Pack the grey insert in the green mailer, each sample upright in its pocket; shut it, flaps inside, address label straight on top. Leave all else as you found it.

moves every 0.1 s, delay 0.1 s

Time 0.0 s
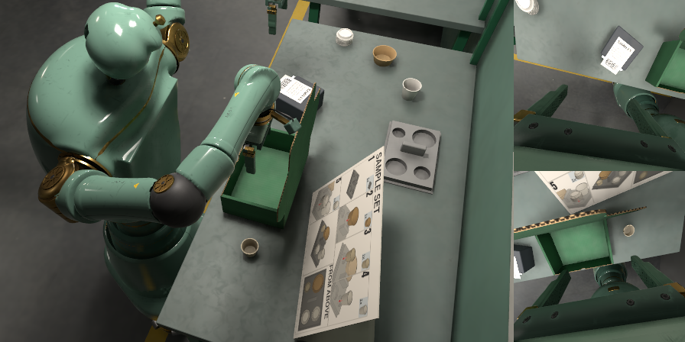C556 R502722409500600500470500405110e468669344 L514721528500600500472500404110e446652544

hold
R499500500
R499500501501501501500
R497500503503502501500 L499499500
R495500505505504502500e499500497
R493500507506506504500e497497497
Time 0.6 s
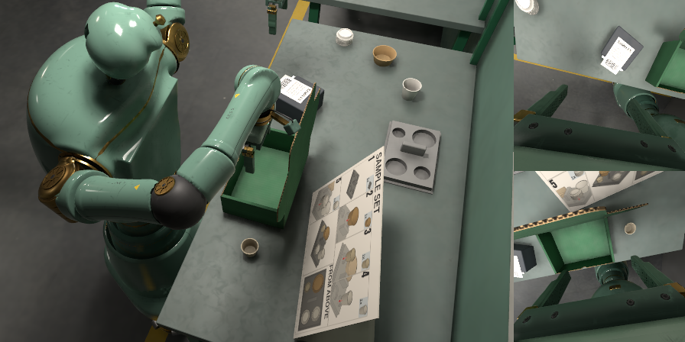C556 R501722410499600503468503405110e469670344 L514721528500600500472500404110e446652544

R492500510508507505500e498500496
R491499512510509507500e499504493 L500500500
R489497514512512508500e497502491
R487495517514514510500e496501490
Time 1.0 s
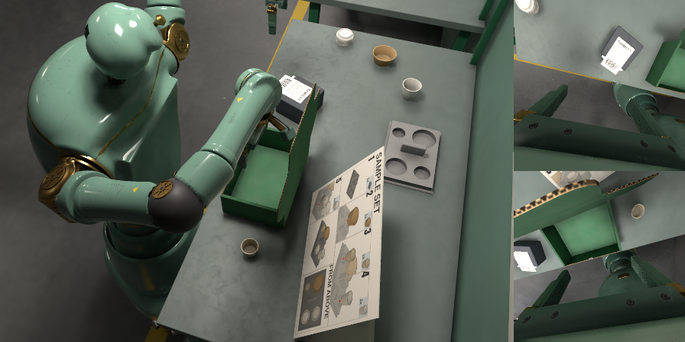C556 R498722415491598516456511411110e468670342 L514721528500600500472500404110e445652544

R487493520516516512500e496502490
R488490522517519514500e496504488
R489486523518521517500e496505487
R490481523519523520500e495505486
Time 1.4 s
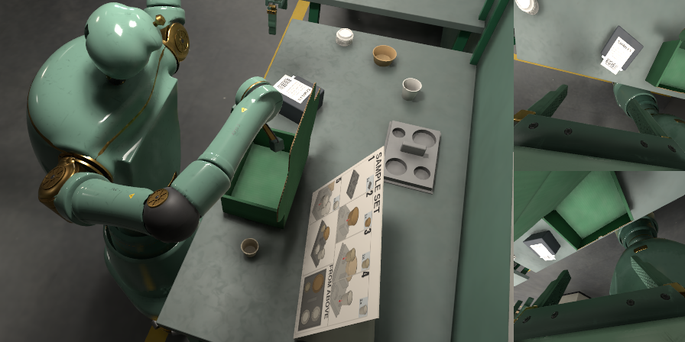C556 R493719423482589542433519429110e466670338 L514721528500600500472500404110e446652544

R493475524520526523500e494504486
R498471523520529526500e494506485
R503466521521531529500e493506484
R510463516522533533500e493507484
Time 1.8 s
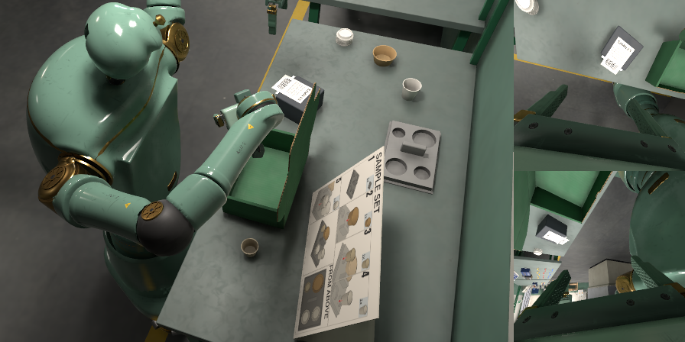C556 R491708433478565573406506466110e464672333 L514721528500600500472500404110e446652544

R518461511522534537500e491507482
R526461505522534540500e493508485
R534463497522535543500e491507484
R541469488522535546500e490508483
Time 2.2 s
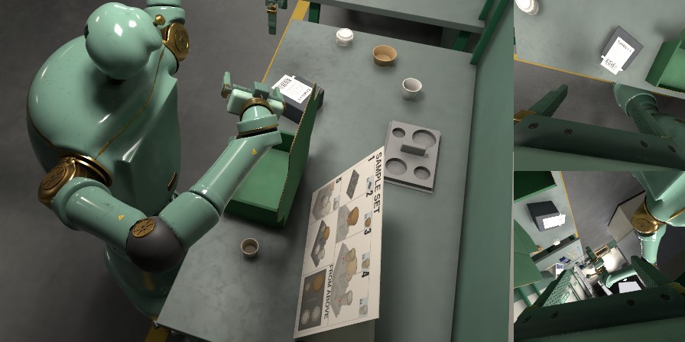C556 R500692437495529595410456508110e461674326 L514721528500600500472500404110e446652544

R547476479523536549500e489509482
R550486471524536551500e490511483
R550497463525535553500e489509484
R548509456525534553500
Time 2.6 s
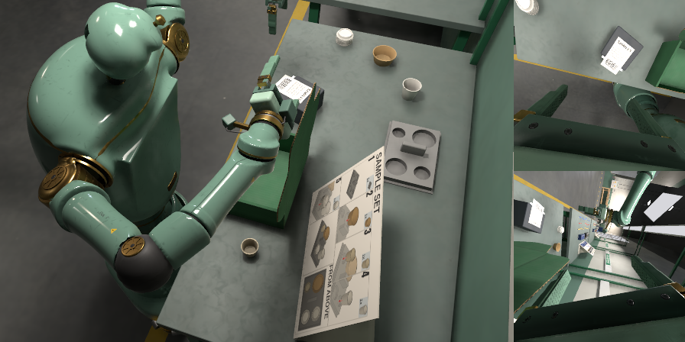C556 R520684427534506594473405516110e456677320 L514721528500600500472500404110e446652544

R543520450524535553500
R535528446523535552500
R526532443522535549500
R517532442520536545500e485499489
